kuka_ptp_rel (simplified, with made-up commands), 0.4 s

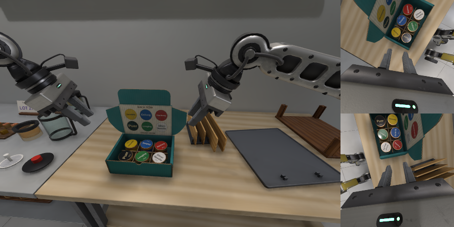R joints 103 45 -81 108 -80 77 -20, 456 -90 218, 27 39 -88, 96 -12 24, 32. L joints 80 56 -50 101 -83 95 -38, 472 230 219, 25 -39 -89, -97 -16 -20, 30. Torso joints 317. Base. Camera 131 -5 416, 87 -5 -49, -5 -100 0

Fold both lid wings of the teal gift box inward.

R: PTP_REL {A1 -0.05, A2 0.04, A3 -0.12, A4 0.07, A5 -0.07, A6 -0.14, A7 -0.01}
L: PTP_REL {A1 11.65, A2 -4.05, A3 -13.42, A4 -6.08, A5 0.37, A6 1.36, A7 -10.84}
